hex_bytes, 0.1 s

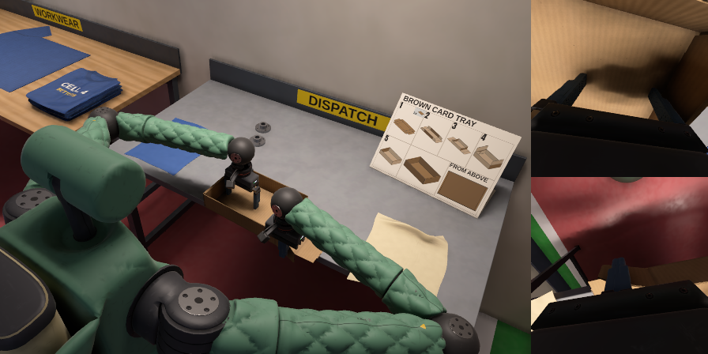R 73 1019 828, 0 100 0, -82 0 57, 0. L -62 1039 1085, 0 100 0, -81 0 59, 110. Base. Camera 1054, 1 65 76, 100 -2 0

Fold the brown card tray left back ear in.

78A7DA804800800800FEF800800800800800800000800800800
